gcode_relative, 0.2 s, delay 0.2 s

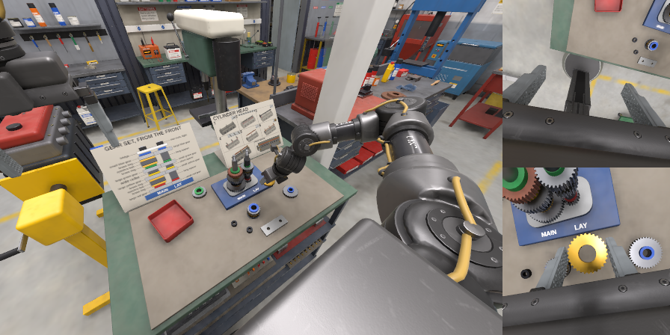R 516 -414 157, 50 -1 -87, -2 -100 0, 55. L 455 57 554, 0 0 -100, 0 -100 0, 110. Base. Head -35 43. Camera 119 -47 723, 60 -42 -68, -57 -82 0

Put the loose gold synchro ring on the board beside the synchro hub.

T1 G91 G1 X-5.9 Y-1.4 Z-39.6 A0.0 B0.0 C0.0 S45.4
